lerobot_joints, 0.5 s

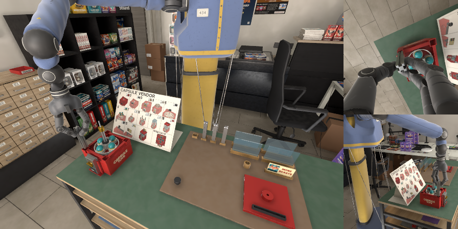R joints 101 66 -125 88 -65 5 -18, 715 -652 218, 0 0 -100, -65 76 0, 8, tips 0 -16 177, 15 17 178, -15 10 176. Torso joints 922. Base. Camera 1244 -208 650, -84 -4 -55, -3 100 -2
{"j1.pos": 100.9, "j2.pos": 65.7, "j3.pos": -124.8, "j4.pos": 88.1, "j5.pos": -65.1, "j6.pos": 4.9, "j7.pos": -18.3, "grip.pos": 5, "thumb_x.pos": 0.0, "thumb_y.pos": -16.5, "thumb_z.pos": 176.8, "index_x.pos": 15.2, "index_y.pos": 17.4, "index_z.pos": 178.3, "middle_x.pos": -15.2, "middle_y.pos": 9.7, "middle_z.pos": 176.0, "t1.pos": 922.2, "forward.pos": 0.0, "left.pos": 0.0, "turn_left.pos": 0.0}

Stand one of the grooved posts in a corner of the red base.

{"j1.pos": 100.1, "j2.pos": 66.4, "j3.pos": -124.4, "j4.pos": 88.4, "j5.pos": -63.6, "j6.pos": 4.5, "j7.pos": -17.3, "grip.pos": 0, "thumb_x.pos": 0.0, "thumb_y.pos": -10.4, "thumb_z.pos": 174.8, "index_x.pos": 15.2, "index_y.pos": 6.5, "index_z.pos": 174.4, "middle_x.pos": -15.2, "middle_y.pos": 9.4, "middle_z.pos": 176.0, "t1.pos": 922.2, "forward.pos": 0.0, "left.pos": 0.0, "turn_left.pos": 0.0}
